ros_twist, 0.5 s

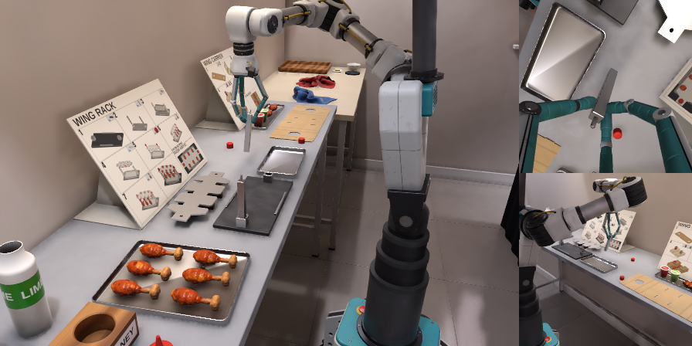R 521 -61 998, 1 -8 -100, 98 20 0, 7, tips 0 -20 199, 3 4 199, -5 4 197. Base. Camera -52 1040 1399, 39 -81 -43, -90 -43 0

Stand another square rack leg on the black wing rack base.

twist: {linear: {x: -0.167, y: 0.169, z: 0.009}, angular: {x: -0.54, y: -0.08, z: 0.00}}
gripper: {position: 0.011}
thumb: {thumb_x: 0.000, thumb_y: 0.000, thumb_z: 0.000}
index: {index_x: -0.008, index_y: 0.009, index_z: -0.002}
middle: {middle_x: 0.000, middle_y: 0.000, middle_z: 0.000}
cmd_vel: {linear: {x: 0.000, y: 0.000}, angular: {z: 0.000}}
